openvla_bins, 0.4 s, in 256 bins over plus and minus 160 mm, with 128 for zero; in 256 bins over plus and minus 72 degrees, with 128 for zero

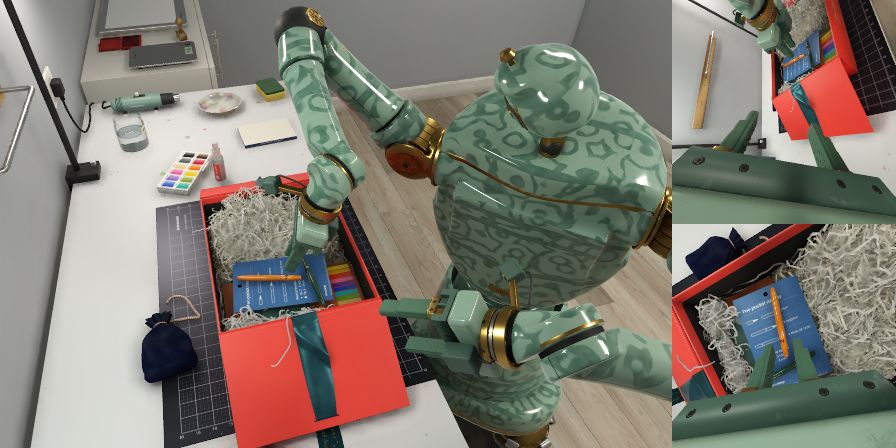R -80 62 914, -39 69 61, -2 -67 74, 26. L 89 135 663, -76 5 65, 49 70 51, 70. Camera 774, 0 -74 -67

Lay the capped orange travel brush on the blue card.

150 75 108 128 128 128 185 128 128 128 128 128 128 162
